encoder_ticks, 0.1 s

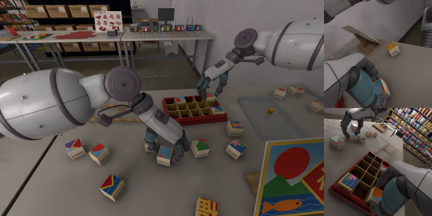R joints -27 110 58 91 133 -66 -71, 714 -433 65, 0 0 -100, 19 98 0, 42, tips 22 27 154, 30 89 155, 6 89 154. L joints 118 28 -81 118 107 -68 -39, 495 -118 45, 0 0 -100, 58 81 0, 45, tips 21 -25 154, 30 -91 154, 6 -90 155. Torso joints 252. Base. Camera 267 -28 430, 73 -25 -63, -33 -94 0
1740,3296,2709,3086,3565,1292,1240,42,22,27,154,30,89,155,6,89,154,3391,2362,1121,3390,3268,1276,1601,45,21,-25,154,30,-91,154,6,-90,155,252,0,0,2048

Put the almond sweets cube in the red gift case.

1735,3296,2707,3086,3565,1298,1236,42,22,26,154,30,89,155,6,89,154,3392,2362,1121,3390,3268,1276,1601,37,21,-30,154,30,-87,154,6,-85,155,252,0,0,2048
